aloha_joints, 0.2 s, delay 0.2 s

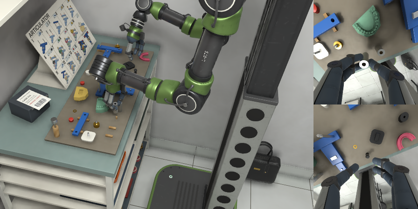R joints 12 -9 109 40 -93 101, 419 -224 993, 0 0 -100, -33 -94 0, 31, tips 0 -25 145, 12 24 147, -12 24 147. L joints -14 0 92 39 -102 78, 415 72 945, 1 0 -100, -51 -86 -1, 9, tips 0 13 144, 12 -14 146, -12 -13 146. Torso joints 831. Base. Camera 102 1089 1947, 10 -72 -68, -97 -21 8
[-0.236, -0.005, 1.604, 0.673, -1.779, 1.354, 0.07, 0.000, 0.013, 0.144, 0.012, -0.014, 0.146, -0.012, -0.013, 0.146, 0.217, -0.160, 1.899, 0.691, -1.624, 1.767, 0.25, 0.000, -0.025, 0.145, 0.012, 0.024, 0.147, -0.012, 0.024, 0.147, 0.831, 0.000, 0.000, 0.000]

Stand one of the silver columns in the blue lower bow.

[-0.365, 0.287, 1.389, 0.687, -1.879, 1.363, 0.00, 0.000, 0.007, 0.142, 0.012, -0.009, 0.144, -0.012, -0.008, 0.144, 0.217, -0.159, 1.898, 0.691, -1.624, 1.767, 0.25, 0.000, -0.025, 0.146, 0.012, 0.024, 0.147, -0.012, 0.024, 0.147, 0.831, 0.000, 0.000, 0.000]
